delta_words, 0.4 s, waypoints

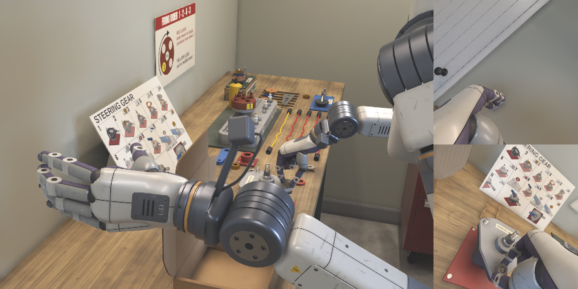R 205 617 1214, -7 100 2, -89 -7 44, 4, tips 22 33 124, 15 60 125, 6 45 63, -10 42 56, -22 41 51. L -144 266 576, -58 -3 82, 81 9 58, 96, tips 15 12 123, 21 -106 124, 4 -106 125, -13 -107 122, -28 -104 102. Base. Camera 725, 1 39 92, 100 -2 0

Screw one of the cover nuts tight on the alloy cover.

R left 1 up 2 near 1 tipnear 2 cw 32 tipleft 1 close 4t500511496i502489496m500501499r500500500l500501500 L left 1 down 1 near 1 tipaway 0 B500500500
